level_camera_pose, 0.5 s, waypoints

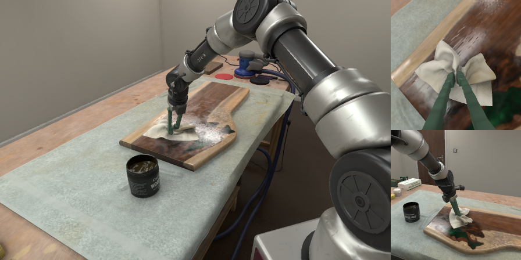R -85 510 864, -15 93 32, 90 0 43, 3. Camera 1483, 0 51 86, 100 -1 0
R479628466485593532590500543003

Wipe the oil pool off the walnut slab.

R483628464485594531590500543000
